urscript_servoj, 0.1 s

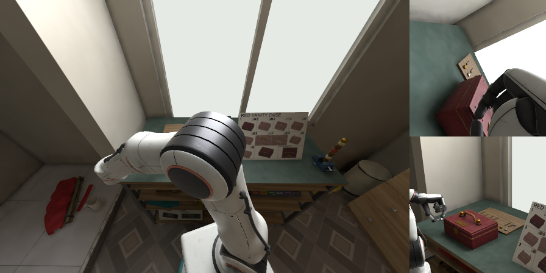R joints -48 14 117 -86 75 68, 526 219 111, 10 -49 -87, 97 -15 19, 0, tips 25 53 154, 27 79 157, 9 64 89, -14 61 79, -31 59 72. Torso joints 496. Base. Camera 20 133 708, 70 -22 -67, -30 -95 0
servoj([-0.8438, 0.2419, 2.0375, -1.4992, 1.3146, 1.1822])
rq_move(255)
set_thumb([0.025, 0.053, 0.154])
set_index([0.027, 0.079, 0.157])
set_middle([0.009, 0.064, 0.089])
set_ring([-0.014, 0.061, 0.079])
set_little([-0.031, 0.059, 0.072])
set_torso([0.496])
set_base([0.000, 0.000, 0.0000])

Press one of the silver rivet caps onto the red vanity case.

servoj([-0.8289, 0.2989, 1.9825, -1.5527, 1.3634, 1.0224])
set_thumb([0.025, 0.057, 0.152])
set_index([0.027, 0.075, 0.155])
set_middle([0.009, 0.063, 0.089])
set_little([-0.030, 0.059, 0.072])
